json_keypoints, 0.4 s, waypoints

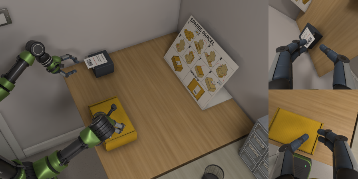R 584 -96 919, 55 18 -82, 41 -91 7, 23, tips 0 -21 145, 12 20 146, -12 19 146. L 529 344 894, 85 4 -52, -42 -54 -73, 34, tips 0 26 145, 12 -25 146, -12 -25 147. Base. Camera 331 -824 2121, 26 57 -78, 91 -42 0
{"right": {"points": [517.8, -118.0, 1017.0, 575.0, -76.5, 917.6, 592.7, -116.0, 920.8], "thumb": [0.0, -21.1, 145.1], "index": [11.5, 19.5, 146.3], "middle": [-11.5, 19.3, 146.3]}, "left": {"points": [427.1, 339.4, 956.2, 517.9, 329.4, 873.8, 540.8, 358.7, 913.2], "thumb": [0.0, 26.1, 145.4], "index": [11.5, -25.4, 146.4], "middle": [-11.5, -25.0, 146.5]}, "base": [0.0, 0.0, 0.000]}

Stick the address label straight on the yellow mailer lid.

{"right": {"points": [564.1, -175.9, 1025.7, 610.4, -99.8, 942.3, 620.7, -138.3, 924.4], "thumb": [0.0, -21.4, 145.2], "index": [11.5, 19.8, 146.4], "middle": [-11.5, 19.6, 146.3]}, "left": {"points": [418.7, 381.2, 862.5, 534.1, 381.4, 819.8, 541.2, 383.3, 873.5], "index": [11.5, -24.7, 146.3], "middle": [-11.5, -25.6, 146.6]}}
